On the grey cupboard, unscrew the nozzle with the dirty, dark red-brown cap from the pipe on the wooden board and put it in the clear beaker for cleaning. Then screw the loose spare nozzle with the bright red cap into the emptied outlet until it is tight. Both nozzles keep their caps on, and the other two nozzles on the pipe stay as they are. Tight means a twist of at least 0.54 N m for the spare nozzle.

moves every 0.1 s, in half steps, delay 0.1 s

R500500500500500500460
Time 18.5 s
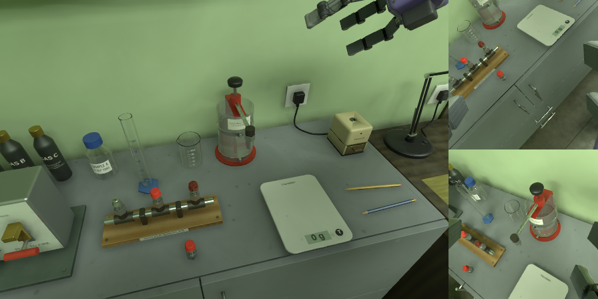C541 R546541378435562543573538556128e647559364 L492564261521563575592513463128e499512134

R491504496491508504460
R480512490473522510460
R463520481455538518500
R450526474441554522460
R444530469434564526465
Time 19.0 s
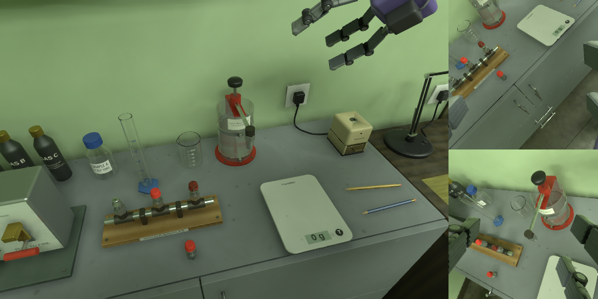C541 R540544375438567541578557527089e644555366 L492564261521563575592513463128e499512134

R444532465430570527500
R446532464434568526500
R450528465441564522500e466420511
R454528467447558519500e465430507
R459526472455554518500e454466514
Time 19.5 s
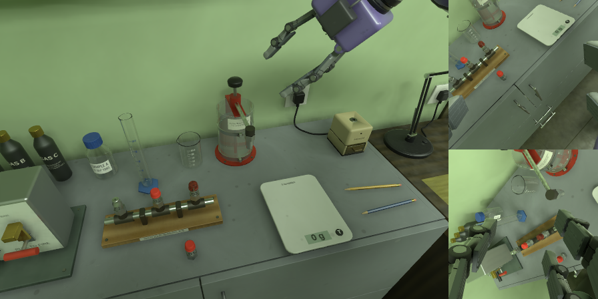C541 R525553366446577535553563443063e635533370 L492564261521563575592513463128e499513134

R462520475459550517500e437516519
R462524473460548514500
R455528471456560515500
R445534462446576517500
R440538459442584518500
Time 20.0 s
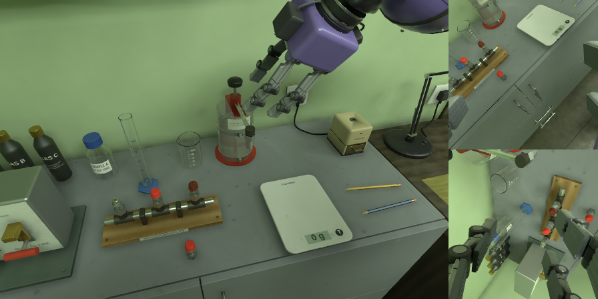C541 R514560359452582530501534406063e616537376 L493564261521563575592513463128e499512134

R438538460444586518500e396552499
R444538465450584516500e415526495
R449536470456580515500e429522492
R454534475458578515500e445514491
R457536478460576514500e451516490
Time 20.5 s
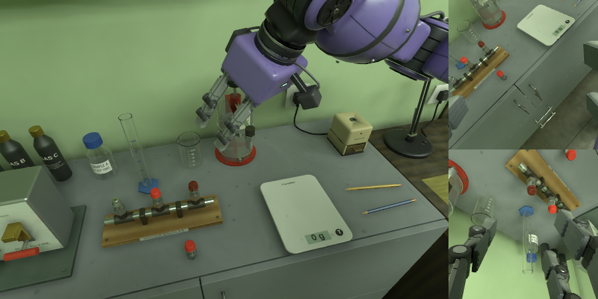C541 R498571349460589523429486431063e590549376 L492564261521563575592513463128e499512134

R458536484462574514500e454530487
R460544486464574514500e458536486
R461544492466576515500e471520490
R467550497466578515500e479528488
R474554501467576517500e487544486
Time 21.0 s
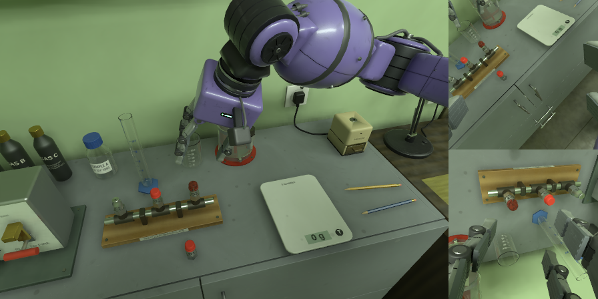C541 R487582345464591520407462504063e578555372 L492564261521563575592513463128e499512134

R479558506469574517500
R484552510474564514500
R488538509482550512500
R495522503489528506500
R498508500496510503500
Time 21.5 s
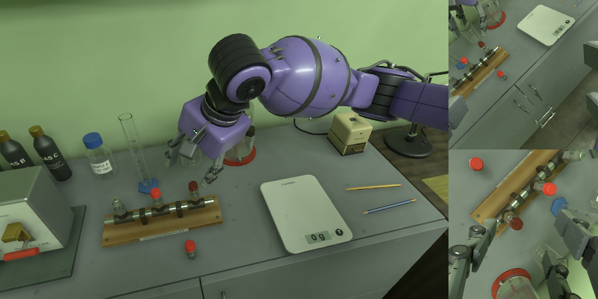C541 R482595347464591519433461563063e575568368 L492564261521563575592513463128e499513134

hold
hold
R493514508491506496475
R487530517480514492500
R480546523469522488500
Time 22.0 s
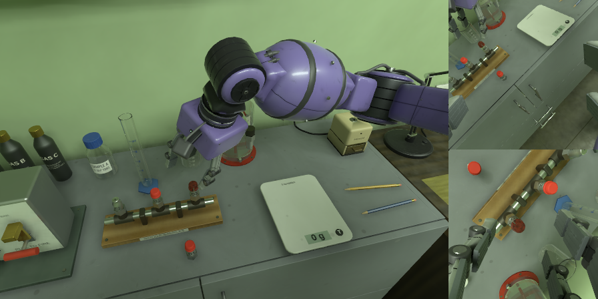C541 R481598348467593516436465569063e575570368 L493564261521563575592513463128e499512134

R477556527464528485500
R479556525470526486500
R483552518480520490500
R491552508489510494500
R499554504e505516493
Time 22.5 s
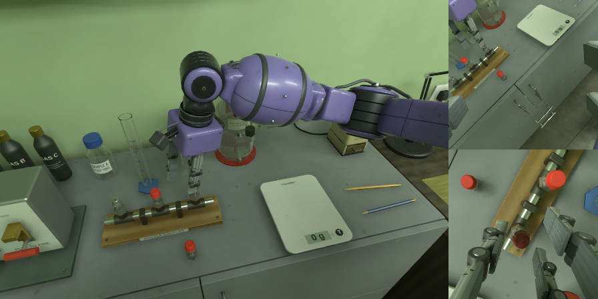C541 R475612354480598496450493587038e569575363 L492564261521563575592513463128e499512134

R500548502
R500538500
R500532498
R500522500
R500512500
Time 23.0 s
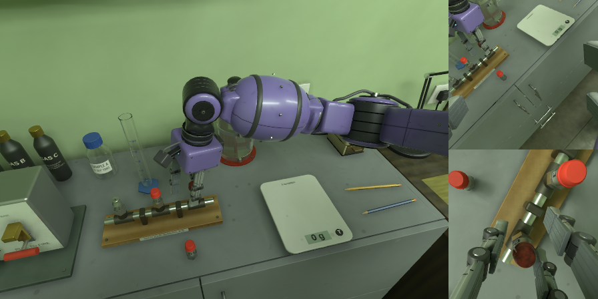C541 R475623354480598496450494587038e570580361 L492564261521563575592513463128e499512134

R500504500
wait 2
R501504504
R499508506500498500461
R499508504
R500502500
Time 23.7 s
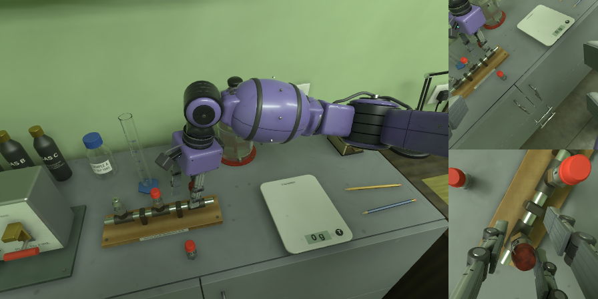C541 R475625355480598496450493586038e570581361 L492564261521563575592513463128e499512134

hold
hold
hold
R500500502500498500500
R500500500502486502500
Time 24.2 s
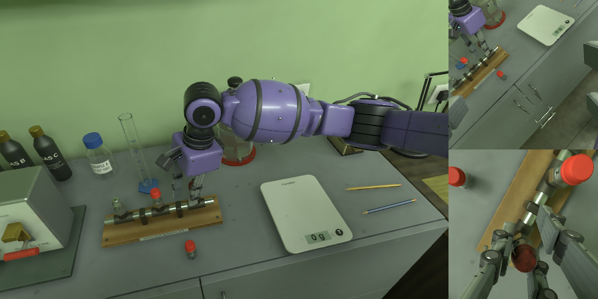C541 R475626355480598495449494586021e570581361 L492564261521563575592513463128e499512134

R502500500506472501500
R504500499508466500500
R504500499509464502500
R502500500507466503500
R502500500506468501500
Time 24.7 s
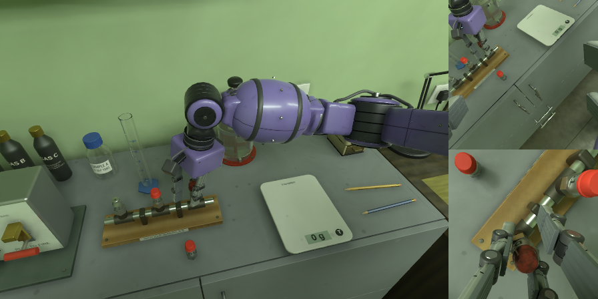C541 R476626354480598495431489572022e571580362 L492564261521563575592513463128e499512134

R502500500506472501500
R504500501506474501500
R504500501506472501500
R504500501504472501500
R502500502502470502500
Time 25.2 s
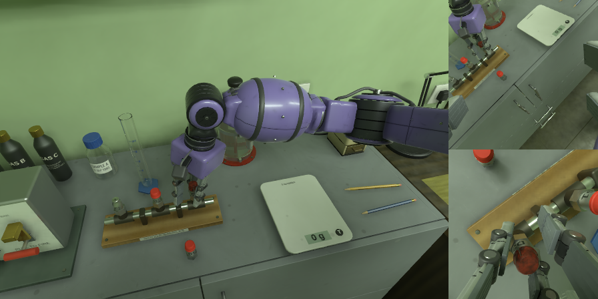C541 R476626354480598495417486554024e572579362 L492564261521563575592513463128e499512134

R502500502502470500500e499486506
R502500502502470500500
R502500502502470500500
R502500502502468500500
R502500502502468500500
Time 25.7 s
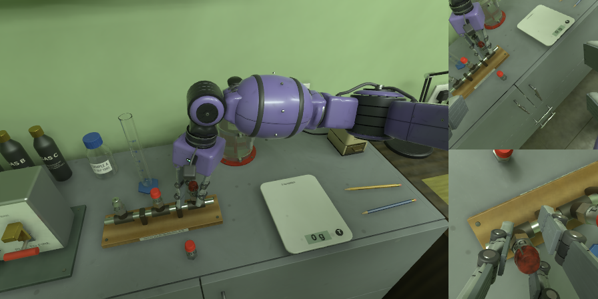C541 R477626353481598490408485535025e572577364 L492564261521563575592513463128e499512134

R500500502502478500500
hold
hold
R500500502505480497500
R502500502507460494500
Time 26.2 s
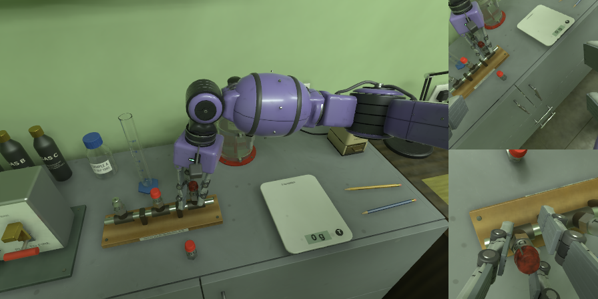C541 R477626353482598488404485522025e572576364 L492564261521563575592513463128e499512134

R504500501509448492500
R504502501511440492500
R507502505515432493500
R509502504515422495500
R509500504517414494500
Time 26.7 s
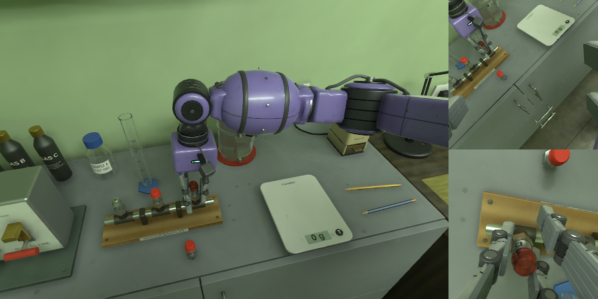C541 R479626353495599491404492472022e566572363 L492564261521563575592513463128e499512134

R509500506516410497500e493474506
R508500509510402500500e500476510
R507500513504394499500e504480509
R505500513502390498500e502482508
R503500514502388498500e501482506
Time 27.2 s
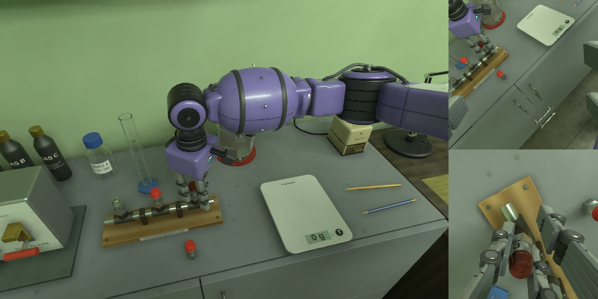C541 R480626355499600500464499407022e564566365 L492564261521563575592513463128e499512134

R501500514502388500500e499484504
R499500515502390500500e496484503
R497500513502390500500
R494500511502388500500
R492500510502388500500
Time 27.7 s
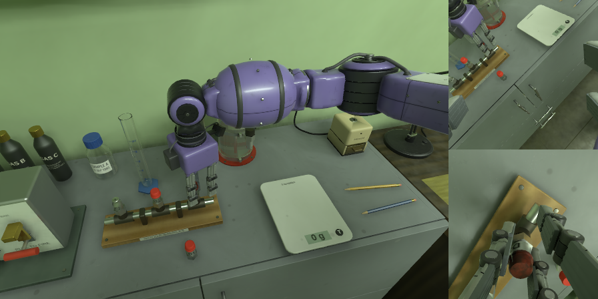C541 R480626358500600500564500423021e564562366 L492564261521563575592513463128e499512134

R491500508500388500500
R491500506500390500500
R491500504502390500500
R490500500502388500500e487484499
R489500498500388500500e489484498
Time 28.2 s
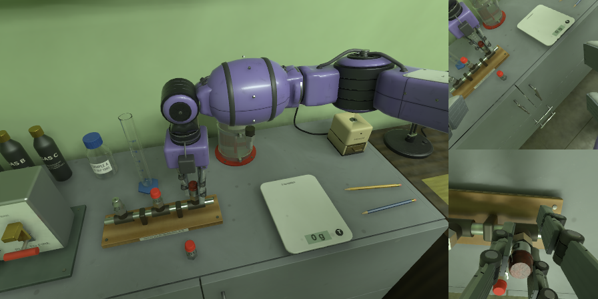C541 R477626359500600499598500519021e561559365 L492564261521563575592513463128e499512134

R491500496500390500500
R493500495500394500500
R495500495500410500500
R497500496500434502500
R500500500500464502500
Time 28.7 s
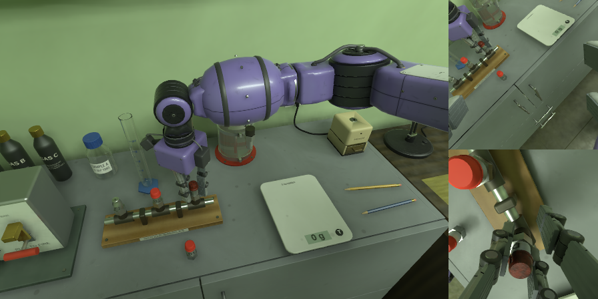C541 R474626357500600500537500593021e558557364 L492564261521563575592513463128e499512134

R500500502500488500500
R501500504
hold
R500500500500500500500
hold
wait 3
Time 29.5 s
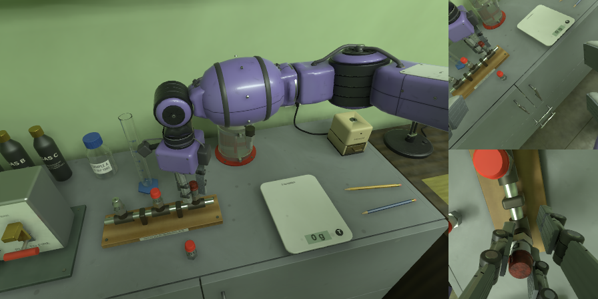C541 R474626357500600500521500598021e558557364 L492564261521563575592513463128e499512134

hold
hold
hold
R500500500500500500511
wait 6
R500500502500516500500
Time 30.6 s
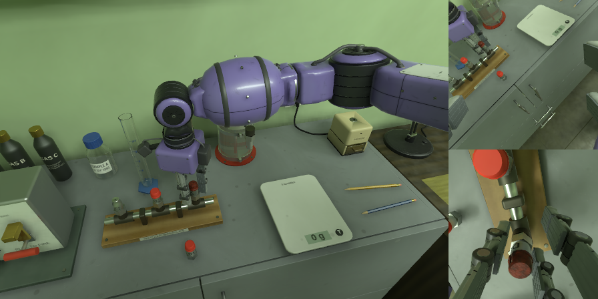C541 R474626357500600500521500598033e558557364 L492564261521563575592513463128e499512134

R502498508500540500500
R504498511500564500500
R506498511500586500500
R508500509500600500500
R509500506502608500500
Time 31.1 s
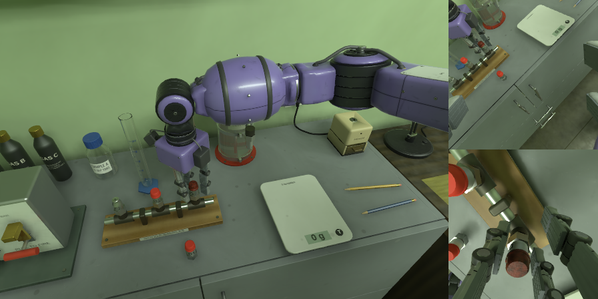C541 R475626359500600500563500578033e559558364 L492564261521563575592513463128e499512134

R511498504502610500500e511502504
R511498502500610500500e511500506
R511498502500610500500
R514500497500610500500
R511498496500608502500
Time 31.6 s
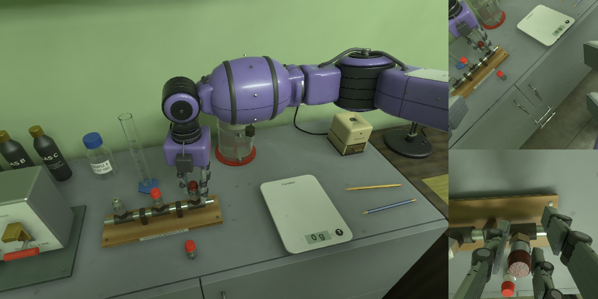C541 R478625360500600500599500485033e562560365 L492564261521563575592513463128e499512134

R511500494500608500500
R508498490500610500500
R504498489500610500500e504508499
R504500489500610500500e502508498
R503498487500610500500e499512496
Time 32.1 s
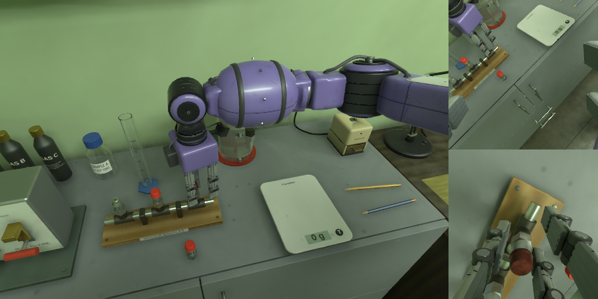C541 R480625358500600500536500407033e564563366 L492564261521563575592513463128e499512134

R499498486498610500500e497516495
R496500489498610500500e494516491
R494500489500610500500
R492498489500610500500
R490500492500608500500
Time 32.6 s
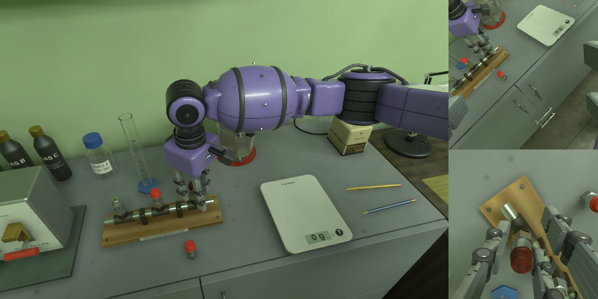C541 R480624354500600500437500423033e564567364 L492564261521563575592513463128e499512134

R487498495500608500500
R489498496500610500500
R487500499500610500500e487512488
R488498502500606500500
R489498504500602500500
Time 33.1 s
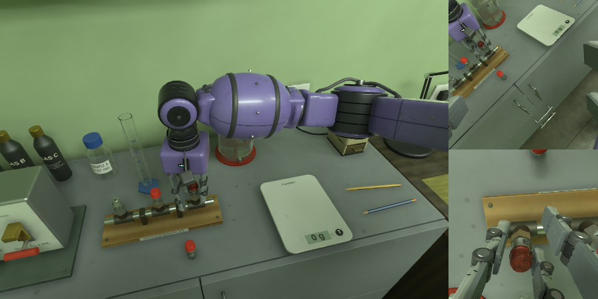C541 R477624353500600500401500516033e560572360 L492564261521563575592513463128e499512134

R491500504500588500500
R495500505500566500467
R496498503500540502500
R498500500500516500500
R500500500
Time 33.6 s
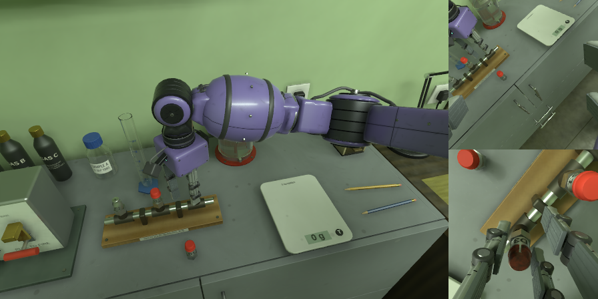C541 R475624354500600500437500577030e558576357 L492564261521563575592513463128e499512134

hold
hold
hold
hold
R502500500502476500500
R505500497502448500500
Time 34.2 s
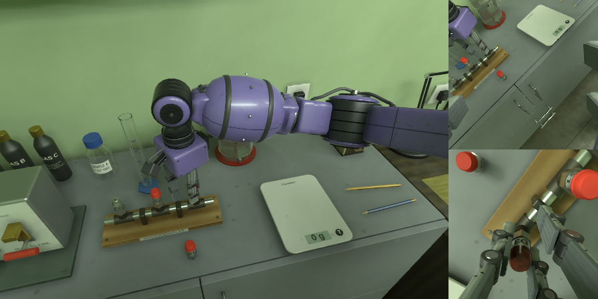C541 R475624354500600499436501577021e558576357 L492564261521563575592513463128e499512134

R507500496500422500500e510482516
R509498496500404500500
R512498498500394500500
R512498500500390500500
R513498503500390500500
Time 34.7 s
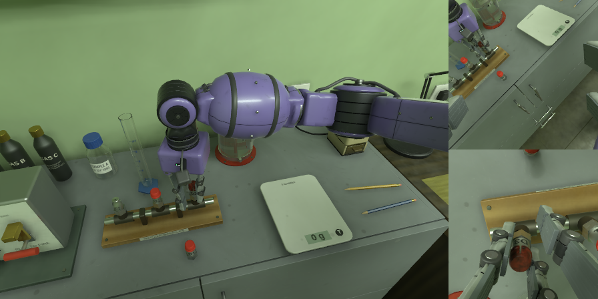C541 R477624353500600500400500503021e560572360 L492564261521563575592513463128e499513134

R511498506500390500500
R512498508500388500500e511474514
R510498510502388500500
R507496513502390500500
R505496513502390500500
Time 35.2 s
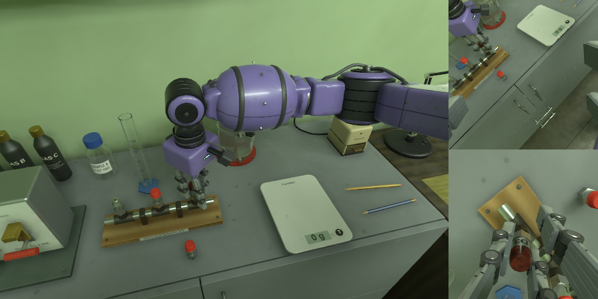C541 R480624354500600499449499414021e564567364 L492564261521563575592513463128e499512134

R503496514502390500500
R501496514502390500500
R497496513502390500500
R495496513500390500500
R492496512500390500500e495480503
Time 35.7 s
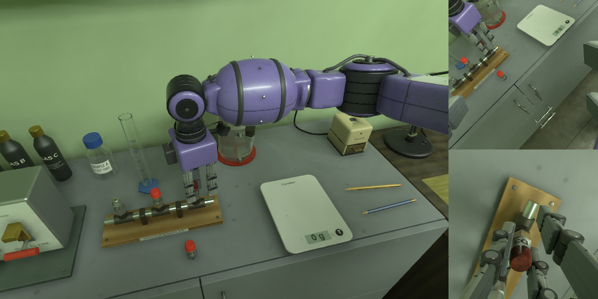C541 R480623358500600499550499413021e564563365 L492564261521563575592513463128e499512134

R492494510502394502500e493480504
R491494506500402502500e494484501
R491494504500408500500
R490494502500410500500
R490492502500412502500
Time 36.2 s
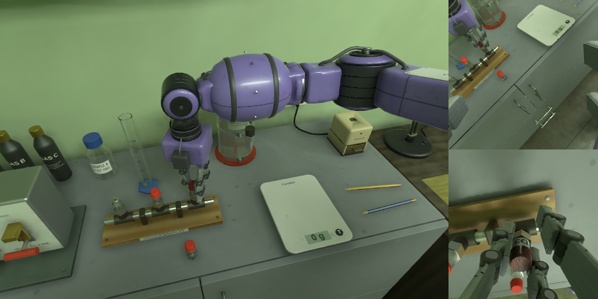C541 R478623359501600500600499491021e562559365 L492564261521563575592513463128e499512134

R492492500500422502500
R494494499500438500500
R498500498500464500500
R500502500
hold
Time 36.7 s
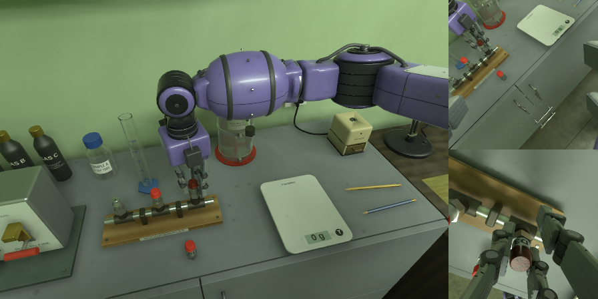C541 R476622359500600500590500545021e560557365 L492564261521563575592513463128e499512134

hold
R500494500
R500486500
R500472500500502500500
R502464502502508500500
R503458505505532503500
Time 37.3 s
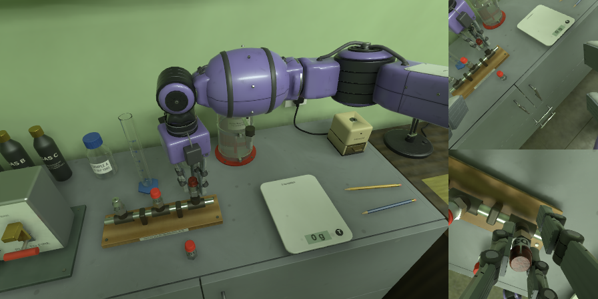C541 R476619359500600500590500544021e560556365 L492564261521563575592513463128e499512134

R506456509505560505500e515478511
R510460516504584509500e519480512
R509468525504600511500e521488512
R510478529503606514500
R508488529503608514500
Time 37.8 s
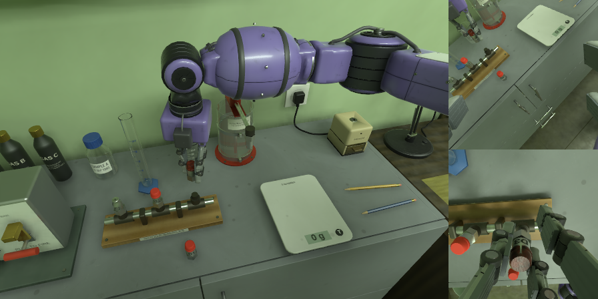C541 R478608363495600506598506483021e565551368 L492564261521563575592513463128e499512134

R506492529501608516500
R505496532500606518500
R503502532498606521500
R500506531497606523500
R496508531497606523500e511514502
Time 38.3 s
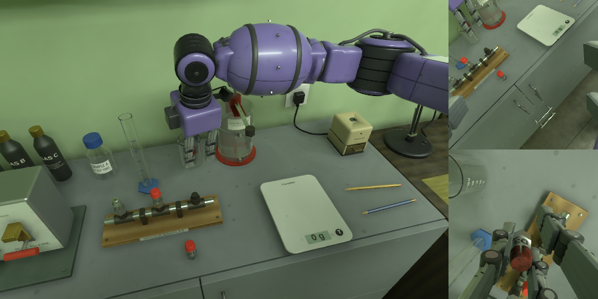C541 R479607372489598515535517408021e569554370 L492564261521563575592513463128e499512134

R494508532495606526500e508514500
R492508532494604528500
R490508533492604530500
R489508533490604531500
R485506536490602533500
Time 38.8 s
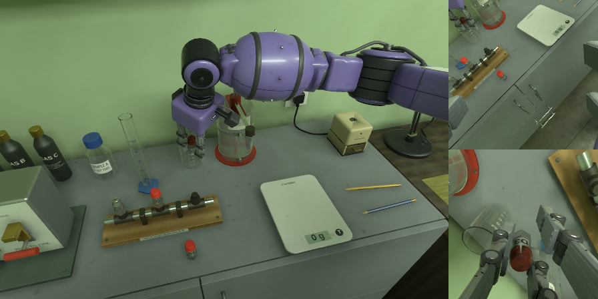C541 R478609381484596523437508423021e571560369 L492564261521563575592513463128e499512134

R483506538489602535500
R484504540489602537500e496522491
R485504544487602537500e494520491
R485500546486600540500
R487504544483594538500
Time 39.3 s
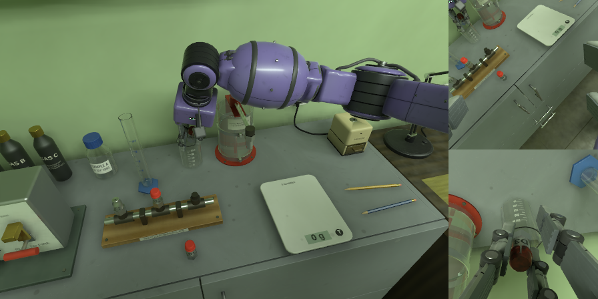C541 R474610392479593531404474510021e570567367 L492564261521563575592513463128e499512134

R487500544487586537500
R491500535490566531500
R495502524492546522500
R498500511496524511500
hold
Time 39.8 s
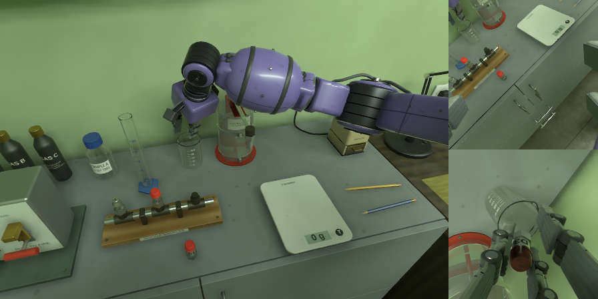C541 R471611402474590536446456572021e567573363 L492564261521563575592513463128e499512134

hold
R500500500
R498502502
R493518508
R490534512
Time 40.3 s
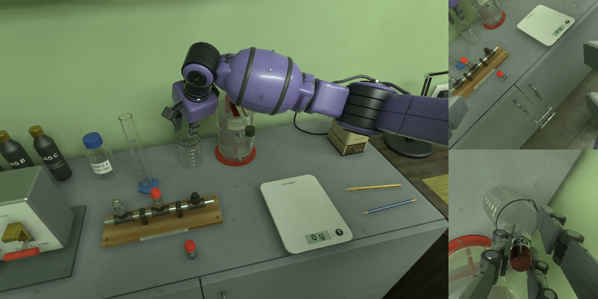C541 R471611403474590536448456573021e567573363 L492564261521563575592513463128e499512134

R489540515e491504494
R489534515
R492526510
R495520507500500500510
R499510504500500500509
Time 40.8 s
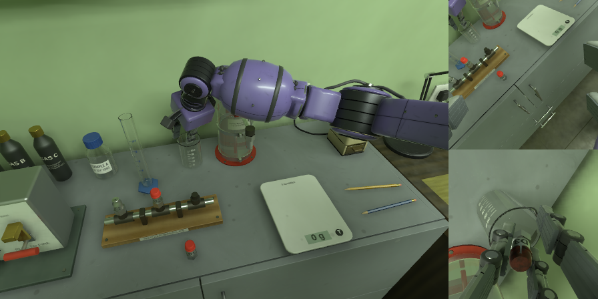C541 R468620406475590536448456573021e564575361 L492564261521563575592513463128e499512134

hold
R500500500
hold
hold
hold
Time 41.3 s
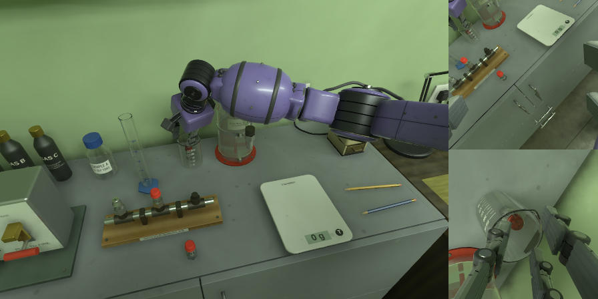C541 R467622407475590536448456573030e563575361 L492564261521563575592513463128e499512134

hold
R507476492504494497500
R512452479507482492500
R518436459511454483500
R519436437517426472533
R517452417520408467500e532466524
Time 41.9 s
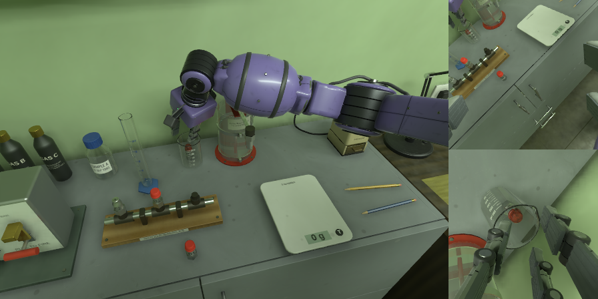C541 R470613402474589536434456560030e567572364 L492564261521563575592513463128e499512134

R514474399519400465500e527470521
R512490389520396467500e519478514
R510498383520396469500e514484509
R510496380521396473500e508482507
R511500377521396475500e501484506
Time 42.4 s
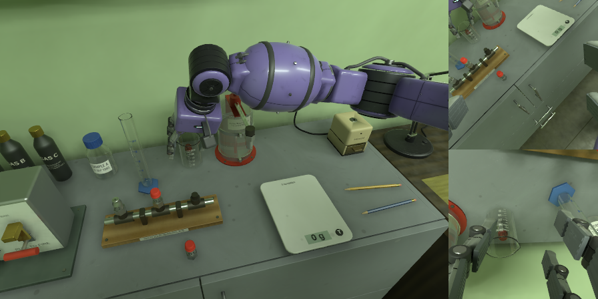C541 R473605375469591529407478472063e574566369 L492564261521563575592513463128e499512134

R513500377524396477500e495484503
R515502374525396481500e488486500
R515506376525396483500e485486499
R516516382527396484500
R516534401528402486500
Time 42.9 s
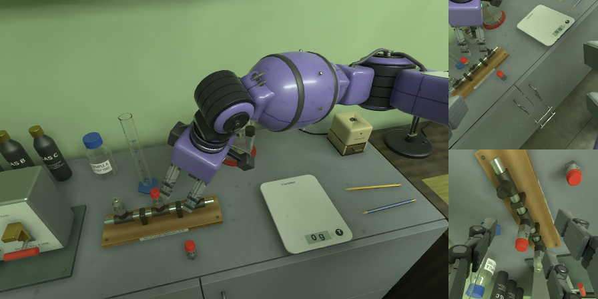C541 R477606341464592518472508404063e573562369 L492564261521563575592513463128e499512134

R513552426526414486500
R509556455520434490500
R504548479513456495500
R503530493506478499500
R502510500502494500500
